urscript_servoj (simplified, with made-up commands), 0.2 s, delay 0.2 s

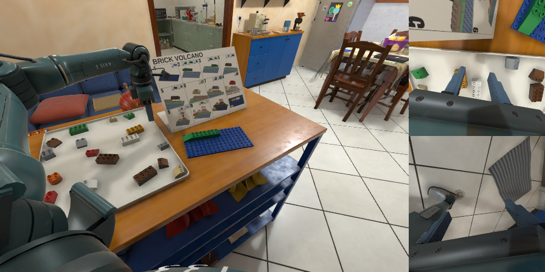R joints 28 51 -123 85 -126 31 -67, 6 -339 481, -43 0 -90, -69 -64 33, 110. L joints 112 69 -113 79 -84 88 -29, 475 499 960, 3 4 -100, -61 -79 -5, 46. Torso joints 355. Base. Head 30 39. Camera 104 43 1294, 67 39 -63, 50 -86 0
right: servoj([0.4806, 0.8938, -2.1454, 1.4873, -2.2018, 0.5450, -1.1780])
right: rq_move(0)
left: servoj([1.9586, 1.2122, -1.9775, 1.3788, -1.4728, 1.5339, -0.5147])
left: rq_move(147)
set_torso([0.355])
set_base([0.000, 0.000, 0.0000])
set_head([0.5267, 0.6761])

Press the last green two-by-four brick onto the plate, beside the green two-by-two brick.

right: servoj([0.4809, 0.8942, -2.1455, 1.4886, -2.2020, 0.5458, -1.1778])
left: servoj([1.9787, 1.3891, -1.9479, 1.2573, -1.5681, 1.5829, -0.7184])
set_base([0.000, 0.000, 0.0004])
